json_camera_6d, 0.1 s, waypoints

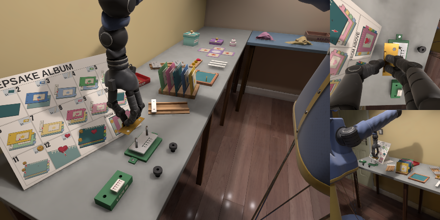R -128 26 700, 5 86 52, 91 18 -38, 0, tips 0 -12 175, 15 10 178, -15 10 178. Base. Camera 509, 1 -84 -54
{"arm": {"position": [-0.128, 0.026, 0.700], "rotation": [0.421, -0.485, 0.766, 0.906, 0.183, -0.382], "gripper": 0.000, "thumb": [0.000, -0.012, 0.175], "index": [0.015, 0.010, 0.178], "middle": [-0.015, 0.010, 0.178]}, "base": [0.000, 0.000, 0.000]}

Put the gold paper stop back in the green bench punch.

{"arm": {"position": [-0.118, 0.030, 0.697], "rotation": [0.422, -0.487, 0.765, 0.906, 0.191, -0.378], "gripper": 0.000, "thumb": [0.000, 0.015, 0.160], "index": [0.015, -0.012, 0.166], "middle": [-0.015, -0.011, 0.167]}, "base": [0.001, 0.000, 0.000]}
